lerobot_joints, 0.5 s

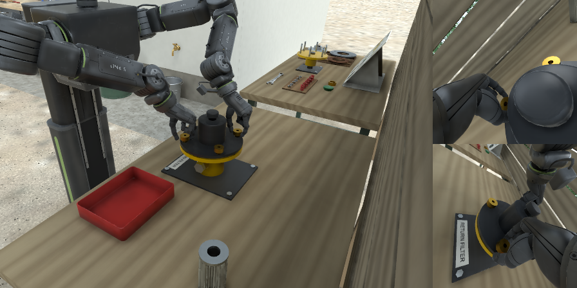R joints 109 39 -123 124 60 -39 54, 448 -55 133, -2 -2 -100, 70 72 -3, 16, tips 16 21 105, 12 61 106, 5 37 53, -8 36 47, -18 35 43. L joints 109 23 -124 102 61 -54 91, 565 60 136, -1 0 -100, -100 5 1, 16, tips 12 -20 104, 14 -59 105, 5 -38 52, -9 -35 47, -18 -35 43. Torso joints 757. Base. Camera 906 -682 572, -42 75 -51, 86 51 4
{"right_j1.pos": 109.2, "right_j2.pos": 39.2, "right_j3.pos": -122.8, "right_j4.pos": 123.7, "right_j5.pos": 60.4, "right_j6.pos": -38.8, "right_j7.pos": 54.2, "right_grip.pos": 20, "right_thumb_x.pos": 15.8, "right_thumb_y.pos": 20.6, "right_thumb_z.pos": 104.6, "right_index_x.pos": 12.1, "right_index_y.pos": 61.3, "right_index_z.pos": 105.8, "right_middle_x.pos": 5.4, "right_middle_y.pos": 37.4, "right_middle_z.pos": 52.9, "right_ring_x.pos": -8.4, "right_ring_y.pos": 36.3, "right_ring_z.pos": 47.1, "right_little_x.pos": -18.2, "right_little_y.pos": 34.9, "right_little_z.pos": 42.6, "left_j1.pos": 109.3, "left_j2.pos": 23.4, "left_j3.pos": -124.3, "left_j4.pos": 102.0, "left_j5.pos": 60.8, "left_j6.pos": -54.0, "left_j7.pos": 90.5, "left_grip.pos": 19, "left_thumb_x.pos": 11.7, "left_thumb_y.pos": -20.5, "left_thumb_z.pos": 104.2, "left_index_x.pos": 13.9, "left_index_y.pos": -59.3, "left_index_z.pos": 105.0, "left_middle_x.pos": 5.5, "left_middle_y.pos": -38.2, "left_middle_z.pos": 52.4, "left_ring_x.pos": -8.6, "left_ring_y.pos": -35.2, "left_ring_z.pos": 47.4, "left_little_x.pos": -18.4, "left_little_y.pos": -34.9, "left_little_z.pos": 43.2, "t1.pos": 757.1, "forward.pos": 0.0, "left.pos": 0.0, "turn_left.pos": 0.0}

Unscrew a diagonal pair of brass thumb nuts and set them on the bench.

{"right_j1.pos": 106.8, "right_j2.pos": 24.2, "right_j3.pos": -117.6, "right_j4.pos": 125.0, "right_j5.pos": 55.4, "right_j6.pos": -79.8, "right_j7.pos": 119.3, "right_grip.pos": 24, "right_thumb_x.pos": 13.8, "right_thumb_y.pos": 17.1, "right_thumb_z.pos": 104.5, "right_index_x.pos": 12.1, "right_index_y.pos": 61.7, "right_index_z.pos": 105.2, "right_middle_x.pos": 5.4, "right_middle_y.pos": 35.9, "right_middle_z.pos": 58.5, "right_ring_x.pos": -8.3, "right_ring_y.pos": 35.7, "right_ring_z.pos": 50.7, "right_little_x.pos": -18.2, "right_little_y.pos": 34.4, "right_little_z.pos": 44.7, "left_j1.pos": 100.4, "left_j2.pos": 33.5, "left_j3.pos": -114.2, "left_j4.pos": 91.3, "left_j5.pos": 102.9, "left_j6.pos": -35.1, "left_j7.pos": -7.1, "left_grip.pos": 23, "left_thumb_x.pos": 12.0, "left_thumb_y.pos": -17.6, "left_thumb_z.pos": 104.2, "left_index_x.pos": 12.7, "left_index_y.pos": -60.8, "left_index_z.pos": 105.0, "left_middle_x.pos": 5.5, "left_middle_y.pos": -36.1, "left_middle_z.pos": 58.7, "left_ring_x.pos": -8.6, "left_ring_y.pos": -34.2, "left_ring_z.pos": 50.4, "left_little_x.pos": -18.3, "left_little_y.pos": -33.9, "left_little_z.pos": 45.7, "t1.pos": 756.4, "forward.pos": -0.2, "left.pos": 0.0, "turn_left.pos": 0.0}
